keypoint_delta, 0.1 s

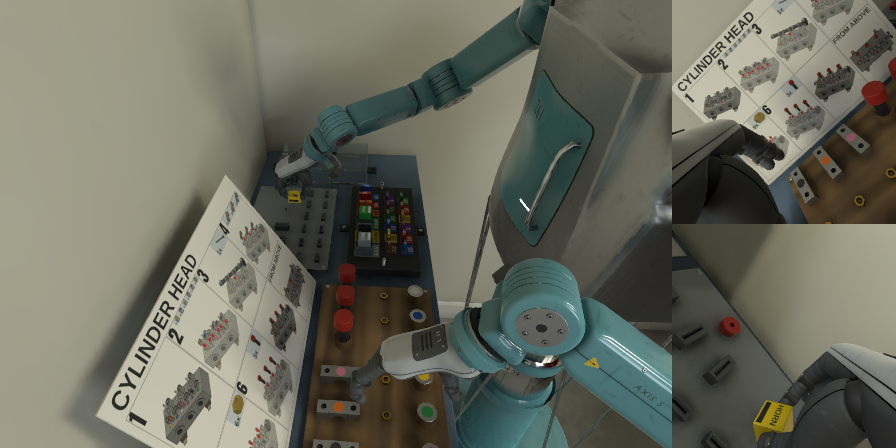R -102 593 817, 2 98 18, -100 0 6, 11, tips 15 29 124, 15 66 125, 7 45 63. L 90 500 266, 3 100 0, 100 -3 -8, 96, tips 15 12 123, 21 -106 124, 4 -106 125. Base. Camera 647, 0 64 77, 100 0 0

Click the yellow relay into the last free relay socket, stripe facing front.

R501497521488505462510505461t502523492i503478492m500500500 L500500500
